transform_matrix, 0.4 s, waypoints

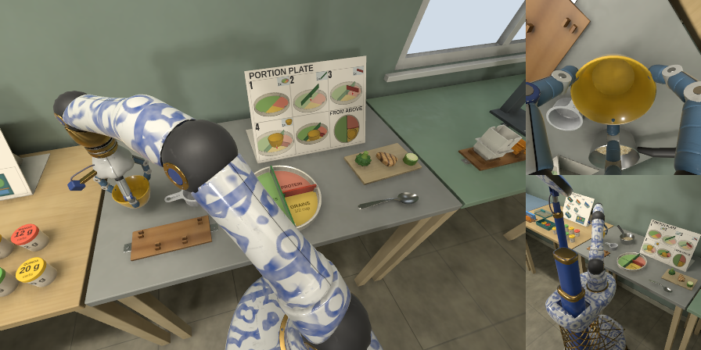R 498 371 103, 2 0 -100, 97 25 2, 86, tips 0 -51 147, 45 25 147, -44 25 147. Base. Head -15 49. Camera 15 132 632, 63 -17 -76, -26 -97 0
matrix: -0.248 0.969 0.018 0.498 0.969 0.248 0.004 0.371 -0.001 0.019 -1.000 0.103; gripper: 0.086; thumb: 0.000 -0.051 0.147; index: 0.045 0.025 0.147; middle: -0.044 0.025 0.147
base: 0.000 0.000 0.000
head: -0.260 0.861

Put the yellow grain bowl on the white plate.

matrix: -0.420 0.908 0.009 0.457 0.908 0.420 -0.001 0.211 -0.005 0.008 -1.000 0.113; gripper: 0.071; thumb: 0.000 -0.041 0.146; index: 0.031 0.017 0.145; middle: -0.030 0.018 0.145
